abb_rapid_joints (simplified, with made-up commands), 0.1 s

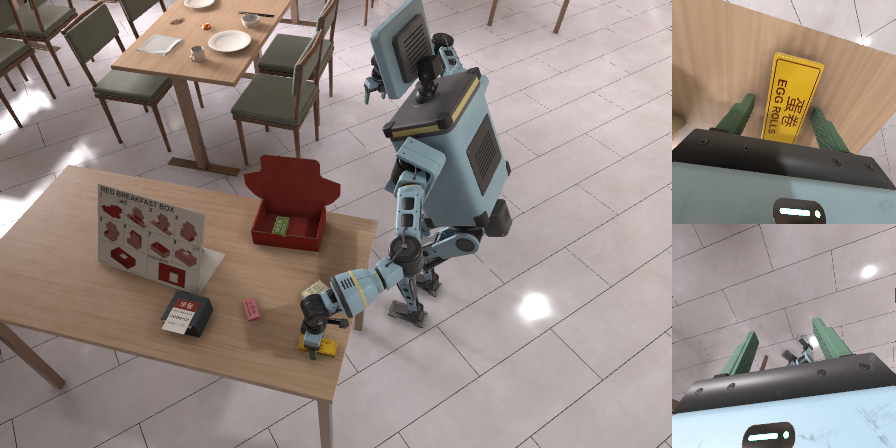R joints 124 63 -88 126 84 -96 -83, 443 -297 154, 15 -12 -98, -56 -83 2, 76. L joints 130 118 -111 67 90 -77 -35, 111 811 14, 0 1 -100, -26 96 1, 78. Torso joints 371. Base. Camera -282 1401 1410, 31 -58 -76, -88 -48 0
T_ROB_R: MoveAbsJ [123.8,62.7,-87.9,126.1,84.2,-95.8,-83.3], v10, fine, tool0;
T_ROB_R: g_MoveTo 76.3;
T_ROB_L: MoveAbsJ [129.6,117.9,-110.6,66.6,90.1,-77.2,-35.2], v10, fine, tool0;
T_ROB_L: g_MoveTo 78.0;
Set_torso [371.3];
Set_base [0.0,0.0,0.0];

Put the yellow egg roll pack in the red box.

T_ROB_L: g_MoveTo 43.0;
